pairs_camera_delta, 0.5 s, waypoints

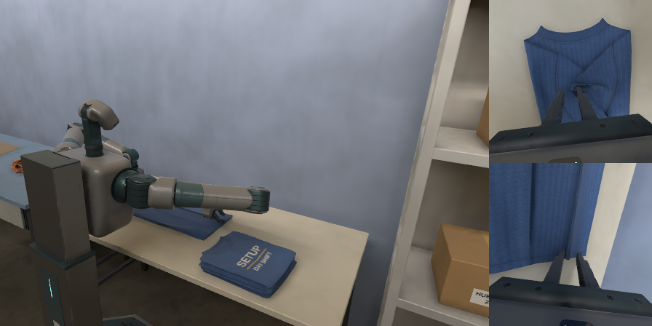R -125 286 1717, 26 56 79, 38 -81 45, 30. L -617 203 1857, -1 92 39, 46 -35 82, 30. Base. Camera 1664, 5 -95 -32

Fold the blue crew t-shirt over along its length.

R: position x=-20 y=-15 z=-49 rotation rx=-15.6 ry=+3.5 rz=+15.4 grip=+5 | L: position x=+24 y=-33 z=+27 rotation rx=-4.3 ry=-10.0 rz=-1.4 grip=-8 | base forward=+0 left=+0 turn_left=+0.0
